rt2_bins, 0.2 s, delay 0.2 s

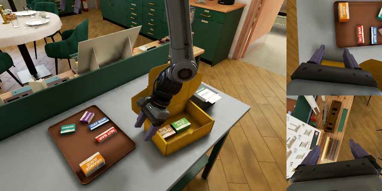R 571 -22 369, 20 46 -86, 95 -30 6, 94. L 47 617 116, 38 28 -88, 59 -81 0, 61. Base. Camera -7 1041 628, 10 -77 -63, -99 -13 0

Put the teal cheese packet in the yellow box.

0 128 128 128 128 128 128 0 164 137 131 131 124 132 89 128 128 128
